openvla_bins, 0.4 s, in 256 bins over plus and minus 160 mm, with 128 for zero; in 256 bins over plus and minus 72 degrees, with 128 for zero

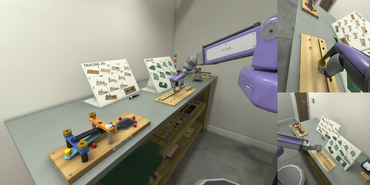R 277 -14 979, 1 95 32, -97 8 -22, 6, tips 15 29 122, 15 66 123, 6 33 80, -9 30 73, -17 31 63. Base. Camera 358, -1 -95 -32

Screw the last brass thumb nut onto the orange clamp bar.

84 103 75 125 106 119 0 128 128 128 128 128 128 128 128 124 128 127 124 128 128 126 128 128 128
